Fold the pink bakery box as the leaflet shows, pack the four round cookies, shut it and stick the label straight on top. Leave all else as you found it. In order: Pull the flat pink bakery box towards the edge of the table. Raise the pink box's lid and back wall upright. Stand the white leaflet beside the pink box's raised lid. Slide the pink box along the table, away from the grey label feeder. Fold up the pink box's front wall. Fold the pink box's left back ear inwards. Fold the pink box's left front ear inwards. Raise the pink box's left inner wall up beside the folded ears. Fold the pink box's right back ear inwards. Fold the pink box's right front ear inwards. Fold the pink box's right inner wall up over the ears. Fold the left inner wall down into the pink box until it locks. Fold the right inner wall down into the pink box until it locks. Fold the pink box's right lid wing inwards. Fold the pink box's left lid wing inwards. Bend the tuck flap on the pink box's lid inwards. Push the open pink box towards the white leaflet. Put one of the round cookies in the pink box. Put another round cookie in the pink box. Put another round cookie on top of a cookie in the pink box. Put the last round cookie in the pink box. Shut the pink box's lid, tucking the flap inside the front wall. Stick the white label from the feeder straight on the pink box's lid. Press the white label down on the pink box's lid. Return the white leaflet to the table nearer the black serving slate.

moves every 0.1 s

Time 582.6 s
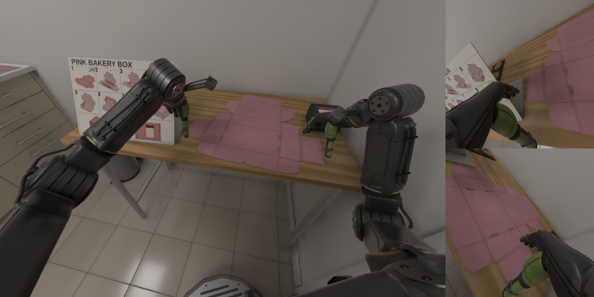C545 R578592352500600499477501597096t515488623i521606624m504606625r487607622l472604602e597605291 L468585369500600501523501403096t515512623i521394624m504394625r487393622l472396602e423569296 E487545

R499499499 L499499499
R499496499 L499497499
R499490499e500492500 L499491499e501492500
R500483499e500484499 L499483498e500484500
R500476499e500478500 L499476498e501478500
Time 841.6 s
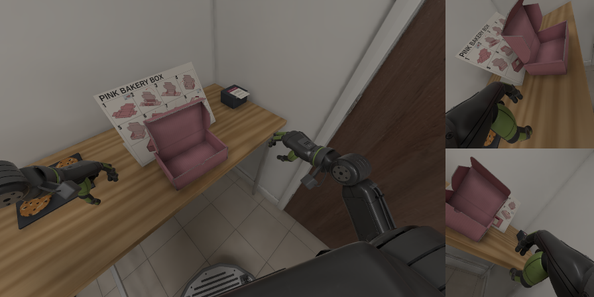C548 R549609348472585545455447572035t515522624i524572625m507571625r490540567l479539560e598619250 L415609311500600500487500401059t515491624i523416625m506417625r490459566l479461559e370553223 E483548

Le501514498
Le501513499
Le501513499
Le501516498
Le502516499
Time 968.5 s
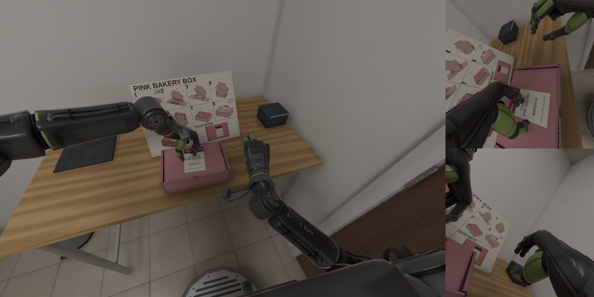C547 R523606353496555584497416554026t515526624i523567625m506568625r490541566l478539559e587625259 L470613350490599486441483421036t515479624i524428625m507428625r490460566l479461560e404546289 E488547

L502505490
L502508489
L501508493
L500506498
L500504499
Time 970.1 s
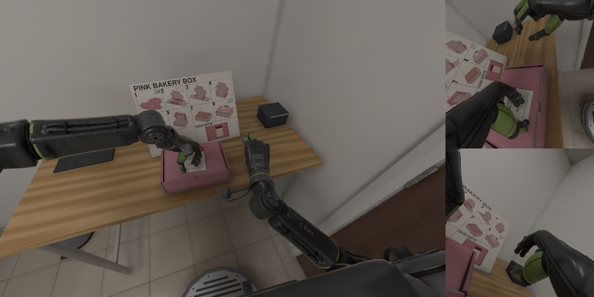C547 R523606353496555584497416554026t515526624i523567625m506568625r490541566l478539559e587625259 L473616340490599486441483421035t515478624i523430625m507429625r490460566l479461560e401547287 E488547

hold
L499500498m500499501
L498493498i501497500
L500490494
L503492486
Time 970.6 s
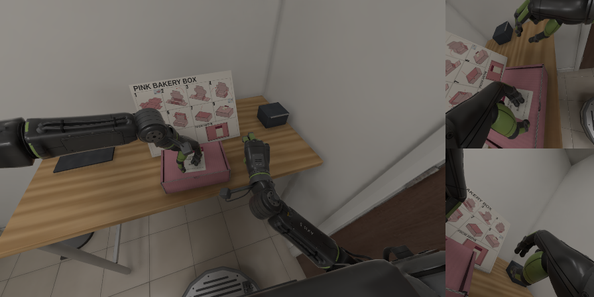C547 R523606353496555584497416554026t515526624i523567625m506568625r490541566l478539559e587625259 L473614338490598486441482421036t515478624i524428625m507428626r490460566l479461560e400546287 E488547

L503499484i500501500e497495497
L502505491
L501508497
L500507499
L500505499
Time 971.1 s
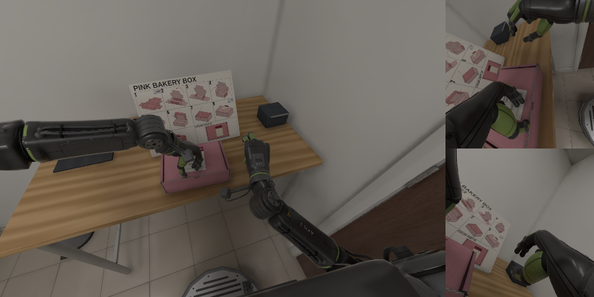C547 R523606353496555584497416554026t515526624i523567625m506568625r490541566l478539559e587625259 L474616336490599486441483421034t515478624i524430625m506429625r490460566l479461560e400545286 E488547

Li500499500
hold
hold
L498492499t500510500i500486500m500486500
L498480500499499500500i500484500m500484500
L499472503500496499500i500490500m500489500
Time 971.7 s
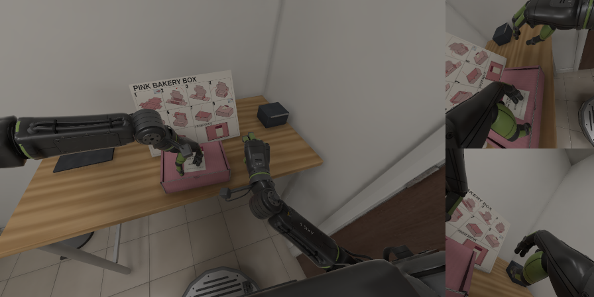C547 R523606353496555584497416554026t515526624i523567625m506568625r490541566l478539559e587625259 L474611336491599486442483420055t515486624i524417625m506416625r490460566l479461560e399544286 E488547

L498471505500493497500i500499500m500499500
L496471508501489496500
L495471511501486495500e497486495
L494471513500484494500m500501500
L494471513500484494500
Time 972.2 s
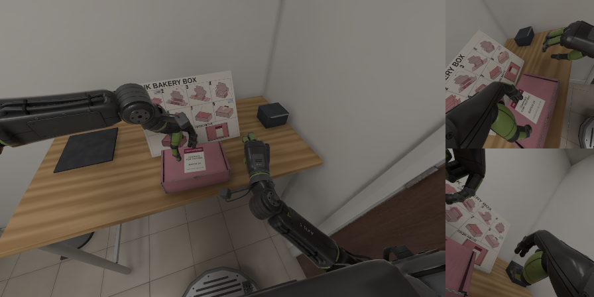C547 R523606353496554584497416554026t515526624i523567625m506568625r490541566l478539559e587625259 L472596342503599486461488409056t515488624i524418625m506418625r490460566l479461560e398538283 E488547

L495472512501484494500
L495471512501484495500
L494471513500483495500
L495471513501483494500
L495472512501484494500e502487497
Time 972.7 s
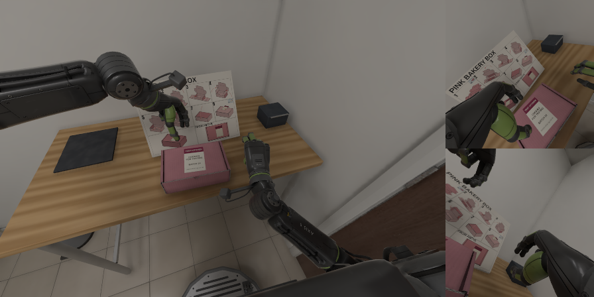C547 R523606353496555584497416554026t515526624i523567625m506568625r490541566l478539559e587625259 L469581349519598490490492401056t515489624i524418625m506418625r490460566l479461560e397532281 E488547

L494472512501484494500e503486497
L495471512501484494500
L496473511500485495500
L497483506500491497500
hold
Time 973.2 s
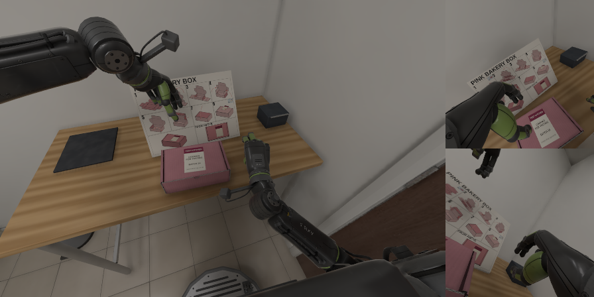C547 R523606353496555584497416554026t515526624i523567625m506568625r490541566l478539559e587625259 L467569355529596496513492401056t515489624i524418625m506418625r490460566l479461560e399526280 E488547

hold
L500499499
B501499499
B507494489
B516486472
Rl500500501 B525478457
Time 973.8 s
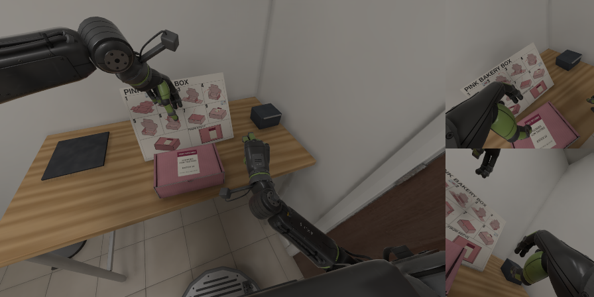C547 R523605354496554584497416554026t515526624i523567625m506568625r490541566l478539559e587625261 L468568356529596497513493401056t515489624i524418625m506418625r490460566l479461560e399527279 E488547

B528475452
B524478460
B513488477
hold
hold
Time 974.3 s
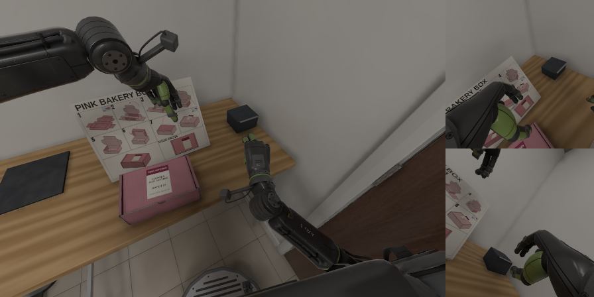C547 R522606351496555584497416554026t515526624i523567625m506568625r490541566l478539560e586625256 L467569353528596496513492401056t515488624i524418625m506418625r490460566l479461560e397526278 E488547

hold
hold
hold
hold
hold
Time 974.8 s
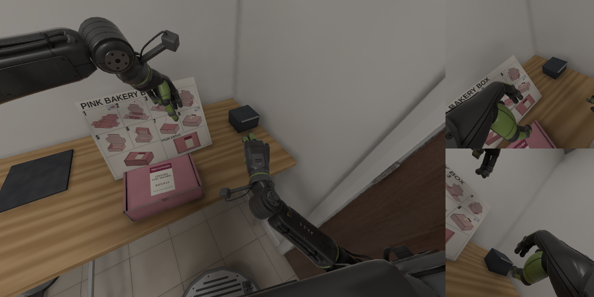C547 R522606353496555584497416555026t515526624i523567625m506568625r490541566l478539560e586625258 L467569355528596496513492401056t515488624i524418625m506418625r490460566l479461560e399526280 E488547

hold
hold
hold
L500500500 E510499
E534496
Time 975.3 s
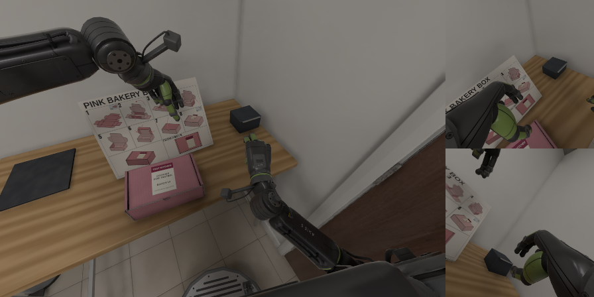C547 R525606352498555584498416554026t515526624i523567625m506568625r490541566l478539560e588625257 L470569356528596496511493401056t515488624i524418625m506418625r490460566l479461560e400526283 E489547

E567492
E599489
E621486
E629485
E621485
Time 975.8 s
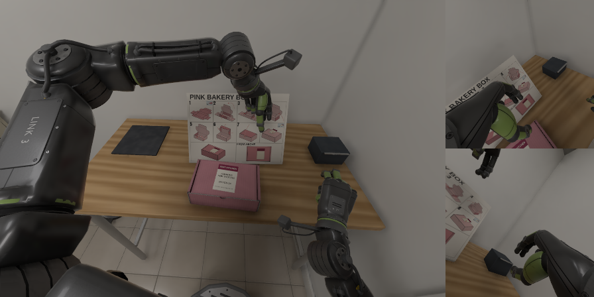C543 R586607321543555572528416547026t515526624i523567625m506568625r490541566l478539560e588626207 L542570353522596481456493410056t515488624i524418625m506418625r490460566l479461560e444528329 E521543

E597488
E563493
hold
hold
hold
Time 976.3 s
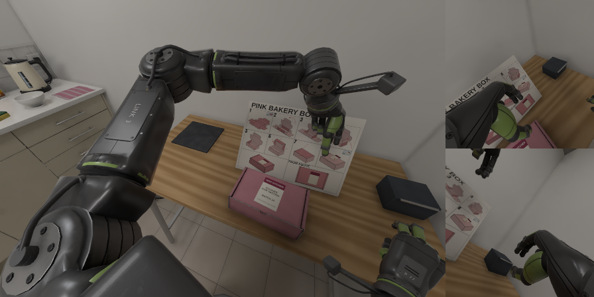C541 R608608294561555557540416538026t515526624i523567625m506568625r490541566l478539560e578627184 L574571337516596476433493426056t515488624i524418625m506418625r490460566l479461560e473528341 E538541

hold
hold
hold
L501495519500497499500
L503492539500494498500
L504492548499492497500
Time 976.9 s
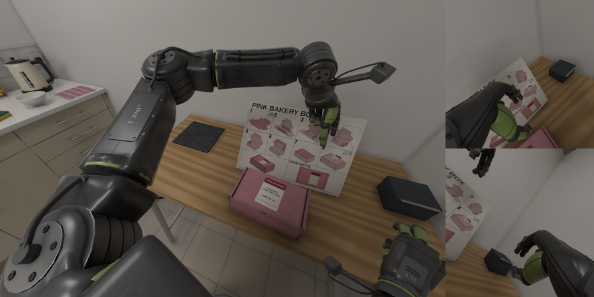C541 R608608294561555557540416537026t515526624i523567625m506568625r490541566l478539560e578627184 L576569348519595477437493423056t515489624i524418625m506418625r490460566l479461560e474530342 E538541

L504492548499492497500
L504491547500492497500e509502499
L504491546501492498500e512502498
L505490545501492497500e516504498
L505492545500492497500e519503496
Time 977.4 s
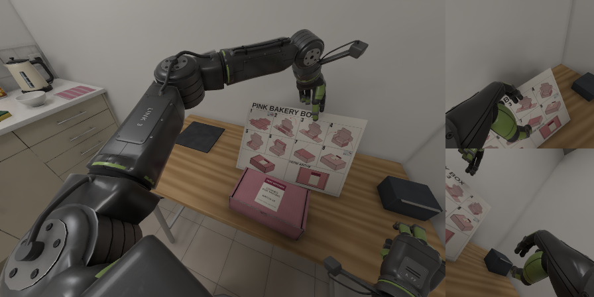C541 R608608293561554557540416537026t515526624i523567625m506568625r490541566l478539560e578627184 L578565374527594479449495414056t515489624i524418625m506418625r490460566l479461560e479532341 E538541

L505492546500492497500
L504493544500492498500
L503498537500493498500
L502504527501495498500
L499512516501496498500
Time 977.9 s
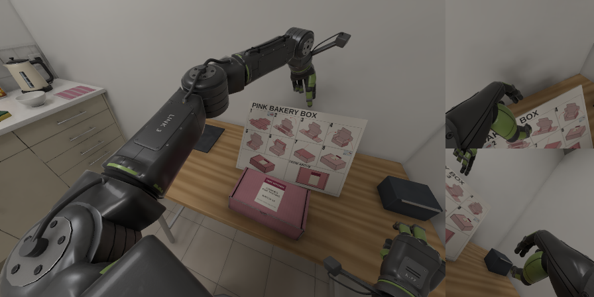C541 R608608293561555557540416537026t515526624i523567625m506568625r490541566l478539560e577627183 L580565394532593481459496409056t515489624i524418625m506418625r490460566l479461560e492535337 E538541

L498517507
L498512501
L498504499
hold
hold
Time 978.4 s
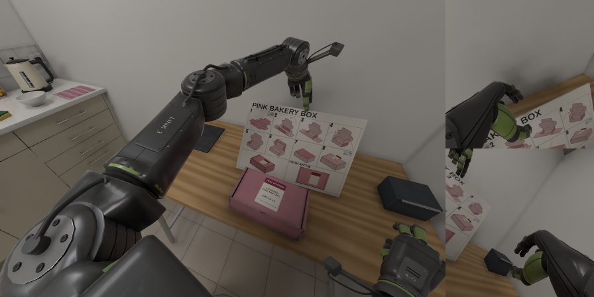C541 R608608293561555557540416537026t515526624i523567625m506568625r490541566l478539560e578627183 L580569396533593482460496408056t515489624i524418625m506418625r490460566l479461560e492538339 E538541

L497504498t500495500i500505500m500505500
L495511497
L495515496t500495500i500505500m500505500
L496514496t500496500i500505500m500505500
L497514496t500496500i500505500m500505500
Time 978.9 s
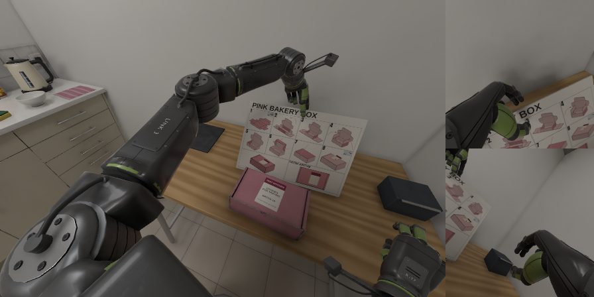C541 R608608293561555557540416537026t515526624i523567625m506568625r490541566l478539560e578627183 L579576395533593482460497408043t515483624i524425625m506425625r490460566l479461560e487541341 E538541

L498514496
L499509496i500501500m500501500
Lt500491499i499504500m500504499r500500498l500500498
Lt501485497i499508499m500508498r500500497l501500497
Lt501485497
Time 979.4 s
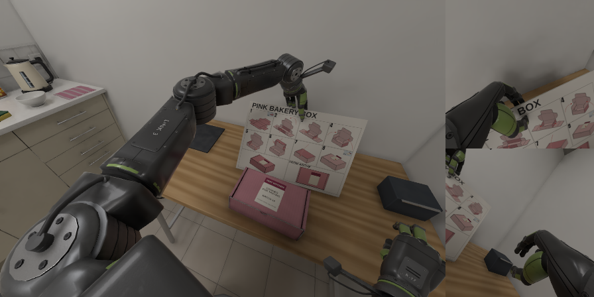C541 R608608293561555557540416537026t515526624i523567625m506568625r490541566l478539560e578627183 L578579394533593483460497408023t516470623i523432625m506432624r490460563l479461558e486542342 E538541

Lt500500501i501504500m500503501r500500502l500500502
Lt499504503i501502501m500502502
Lt499504503i501502501m500502502
Lt500498501i500504500m500505500
Lt500494500i500505500m500506500
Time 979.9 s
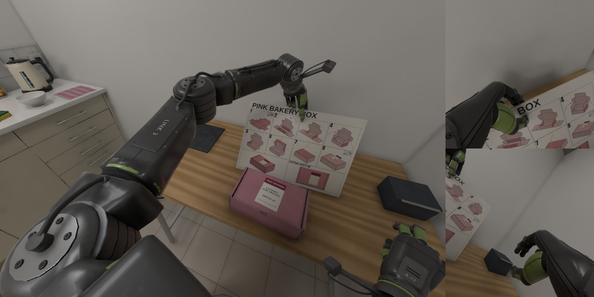C541 R608608293561554557540416537026t515526624i523567625m506568625r490541566l478539560e578627184 L578579394533593483460497408018t515470625i524437625m506438625r490460565l478461560e486542342 E538541

Lt500493500i500505500m500506500
Lt500494500i500505500m500505500
Lt500494500i500506500m500506500
Lt500494500i500506500m500506500
Lt500499500i500506500m500506500
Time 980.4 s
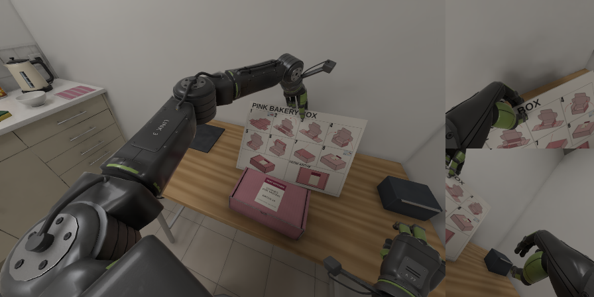C541 R608608293561555557540416537026t515526624i523567625m506568625r490541566l478539560e578627184 L578579394533593483460497408003t515464626i524444626m506447626r490460565l478461560e486542342 E538541

Lt500494498i499503499m500502499
Lt501484494i498508496m499505496r500500499l501500498
Lt502474489i497512494m499508494r500500497
Lt503472488i497512495m499509495l501500497
Lr500500497
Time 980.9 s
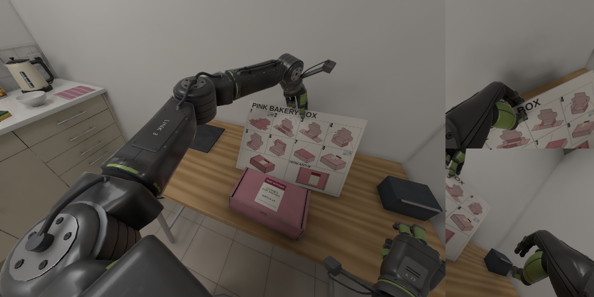C541 R608608293561554557540416537026t515526624i523567625m506568625r490541566l478539560e578627184 L578579394533593482460496408000t516461624i524446625m506449624r490460562l479461557e486542342 E538541

L499500498r500500497l501500497
L496497492t502475489i497512495e493493502
L493493485i497513494r500500497l500500498
L490490480m500510494l500500498
L489490478
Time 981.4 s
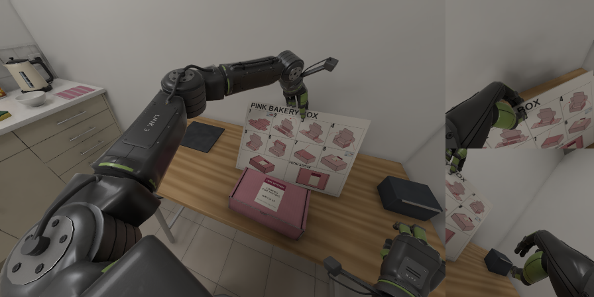C541 R608608293561555557540416537026t515526624i523567625m506568625r490541566l478539560e578627183 L576576387533593482460497408000t516460624i524446625m507449624r490460559l479460554e480539342 E538541

L490491479r500499498l500499498
L491492480
L491493480t501479491i498510496m497508496l500499498
L491492481t500482493i498508497m497507497r499499499
L493489485499500500500t501480492i498509497m497508496l500499499
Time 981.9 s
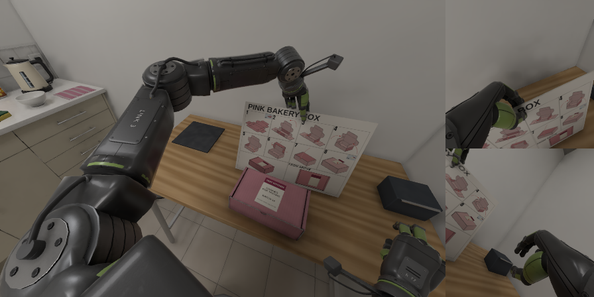C541 R608608293561555557540416537026t515526624i523567625m506568625r490541566l478539560e578627184 L571572377533593483461497408000t515460624i524446625m506448624r490458556l478459552e471535343 E538541

L495485489t501482493i498508497m499507496r500499499l500499499
L497479493r500499499
L498477496t502479491i498509496m499508495
L499483498t502477490i497509496m499510495e502491497
Lt503476489i497510496
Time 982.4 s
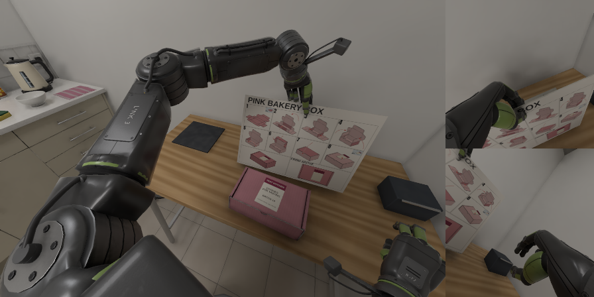C541 R608608293561555557540416537026t515526624i523567625m506568625r490541566l478539560e578627184 L570564375533593482461496408000t515460624i523447625m506448624r490457556l478458551e470531342 E538541

hold
hold
hold
L484498505
L469498512
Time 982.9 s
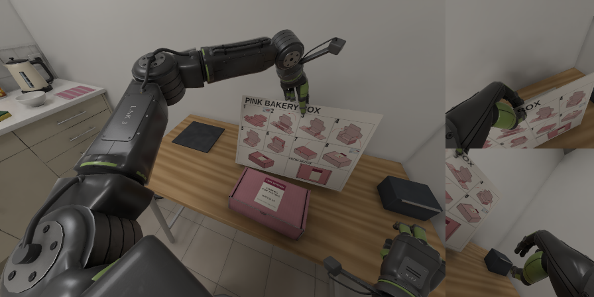C541 R608608293561555557540416537026t515526624i523567625m506568625r490541566l478539560e577627184 L566564377533593482461496408000t515460624i523447625m508448624r490457556l478458551e467531343 E538541

L461497515
L462498515m498511494
L463498515e472504500
L464498514e472503498
L464497514
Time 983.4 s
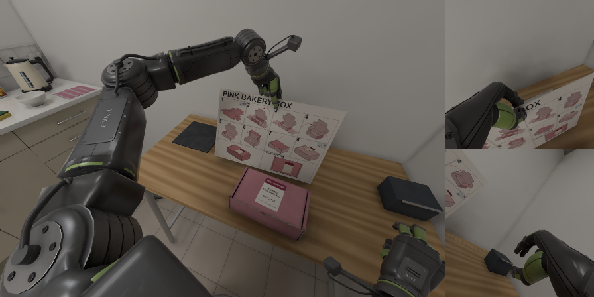C541 R608608293561555557540416538026t515526624i523567625m506568625r490541566l478539560e578627183 L546564385533593482461497408000t516460624i523447625m508448624r490457555l478458551e451534343 E538541

L464498514
L464497514
L464498514
L464498514
L464497514e481504495
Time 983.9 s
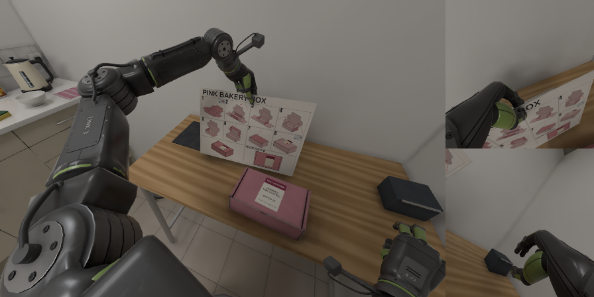C541 R608608293561555557540416538026t515526624i523567625m506568625r490541566l478539560e578627183 L526564394533593482461496408000t516460624i523447625m508448624r490457555l478458551e438538341 E538541

L465497514e483503495
L465497514e484504495
L465497514e485505495
L464497514e486505495
L463498512e486504494
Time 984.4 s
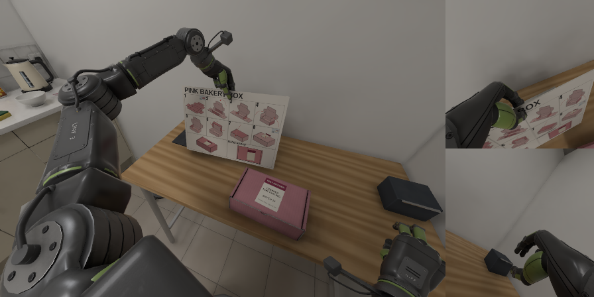C541 R608608293561555557540416538026t515526624i523567625m506568625r490541566l478539560e578627183 L506564402533593482461496408000t516460624i523447625m508448624r490457555l478458551e429541337 E538541

L463498510
L463497507i498509496m497512494
L462497505500499500500
L461498503
L462497500
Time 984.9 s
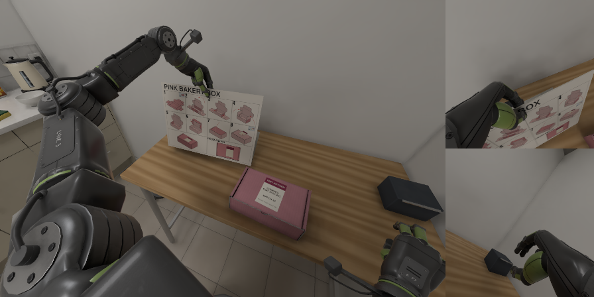C541 R608608293561555557540416538026t515526624i523567625m506568625r490541566l478539560e579627183 L485564406533593482461496408000t516460624i523447625m509449624r490457555l478458551e420544333 E538541

L465497494501499500500
L469497488
L473498480500499500500
L477498473
L480499467
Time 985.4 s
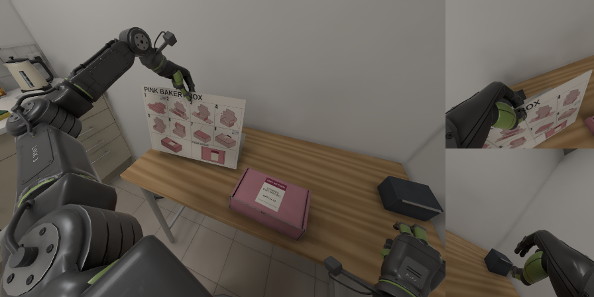C541 R608608293561555557540416538026t515526624i523567625m506568625r490541566l478539560e579627183 L470564397534593484463497407000t516460624i523447625m508449624r490457555l478458551e408549325 E538541

L482498465
L484499465499499500500
L486500466
L488501467
L489502468500500500500
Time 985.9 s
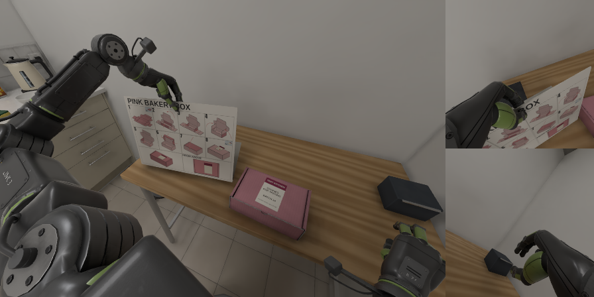C541 R609608293561554557540416538026t515526624i523567625m506568625r490541566l478539560e579627184 L462565379534593484464497407000t516460624i523447625m508449624r490457555l478458551e397556312 E538541

L490502468e487517478
L491502470t501476489i499509496m497512493e489517480
L495500481
L498499493m499510494
Li498509497m504504498
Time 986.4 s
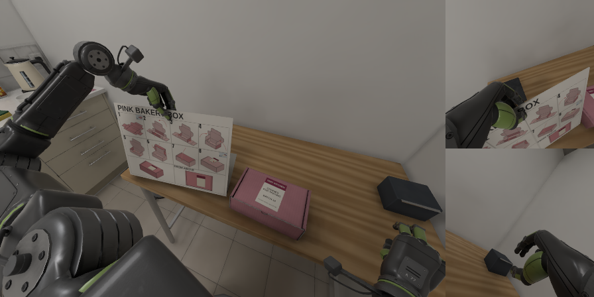C541 R609608294561554557539416537026t515526624i523567625m506568625r490541566l478539560e579627184 L458567369534593484465497407000t516460624i524446625m505449624r490457555l478458551e393562304 E538541

Lm503505497
Lt500477490m499510494
hold
L502497499
hold
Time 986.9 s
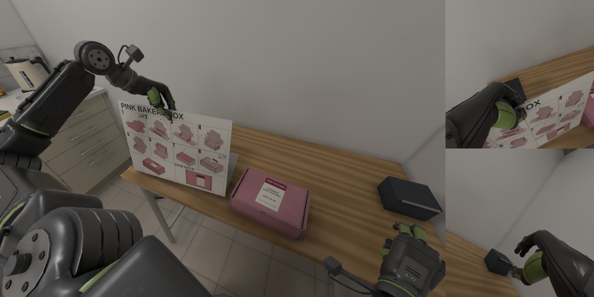C541 R609608293561554557540416537026t515526624i523567625m506568625r490541566l478539560e579627184 L459567370534593484464497407000t516460624i524446625m506448624r490457555l478458551e393562305 E538541

hold
L501498499
hold
hold
L502504498t500481492i498508497m499510495
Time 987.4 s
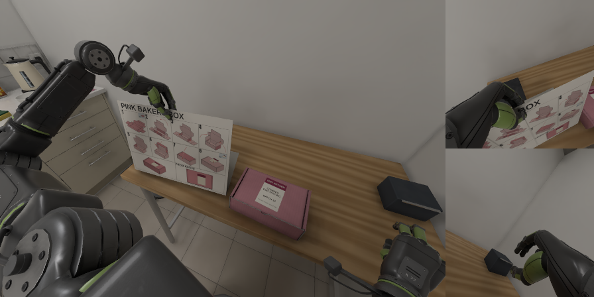C541 R608608293561554557540416537026t515526624i523567625m506568625r490541566l478539560e579627184 L459567370534593484464497407000t516460624i524446625m506448624r490457555l478458551e393562305 E538541

L503509498t499483493i498507497m499509496
L503510501500501500500t499484494i498506497m499508496
L504508505t499485494i499506497m500507496
L506507510t499486495m500506497
L508506514t499487495i499506498
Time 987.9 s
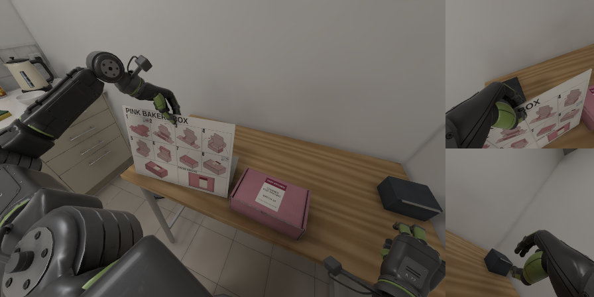C541 R609608294561554557540416537026t515526624i523567625m506568625r490541566l478539560e579627184 L461573373534593483463496407000t516460624i524446625m506448625r490457555l478458551e393562305 E538541

L508505517t498487495
L508506517i498506498
L507507516
L507507515t498488495
L507507514
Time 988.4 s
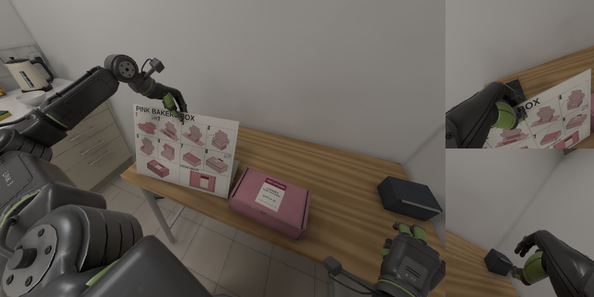C541 R608608293561554557540416537026t515526624i523567625m506568625r490541566l478539560e579627184 L465576383534593483463496407000t516460624i524445626m506448625r490457555l478458551e396558311 E538541

L506507512t498489496m500505497
L505507511
L505506510
L503503505
hold
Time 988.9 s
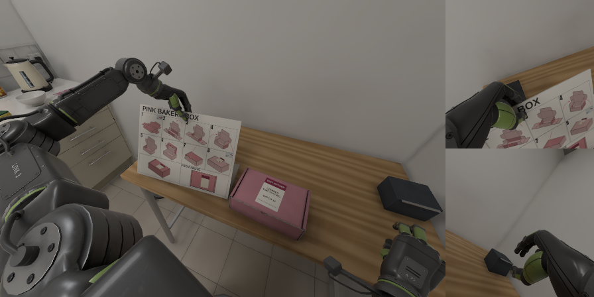C541 R608608293561555557540416537026t515526624i523567625m506568625r490541566l478539560e579627184 L467579388534593483463496407000t516460624i524444626m506448624r490457556l478458551e399556315 E538541

L500499498
hold
L500500498t498491497i499506498m500504498
Lt499497499i500502499m500501499
Lt500501500i500499500m500499500
Lt500503500i500497500m500497500
Lt499505500i500495500m500495500
Lt499518500i501483500m500481500r500502504l501502504
Lt499527500i499481500m500479501l500501503
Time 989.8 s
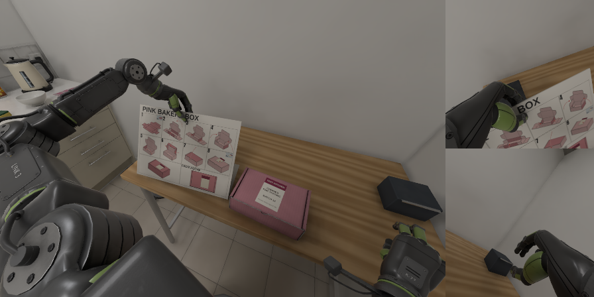C541 R608608294561554557540416537026t515526624i523567625m506568625r490541566l478539560e579627184 L467580388534593483463496407014t516467624i524437626m506440625r490458556l478459551e399556314 E538541

L501499499t499522500i499481499m500479500r500502507l501502506
Lt500512500m500487500r500501506
Lt500503500r500501506l500500503
Li500499500r500500505l500500502
Lr500500505l500500502
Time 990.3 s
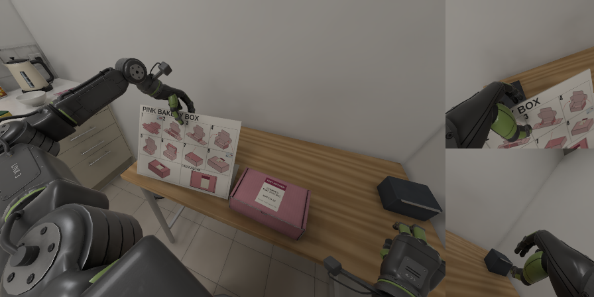C541 R608608294561554557540416537026t515526624i523567625m506568625r490541566l478539560e579627184 L467579388534593484463497407055t515488624i523418625m506418625r490460565l478461558e399556315 E538541

Lr500499505
Lr500499505
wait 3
Lr500499502
L501500499r500499501
L501491499
L501480499r499499500
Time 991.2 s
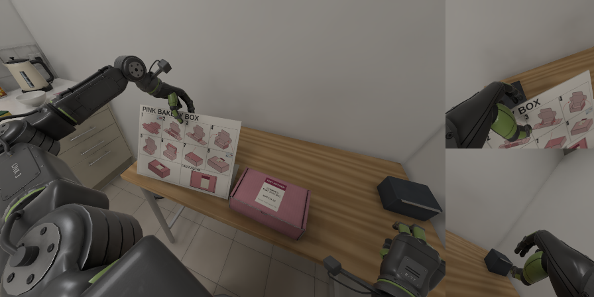C541 R608608294561554557540416537026t515526624i523567625m506568625r490541566l478539560e579627184 L467577388534593483463496407055t515488624i523418625m506418625r490459568l478461559e399556315 E538541

L501472495500500500500r500500499
L500469489501501501500r500500498
L498467481502501502500
L497467474503502502500r500501499
L495466468503502503500
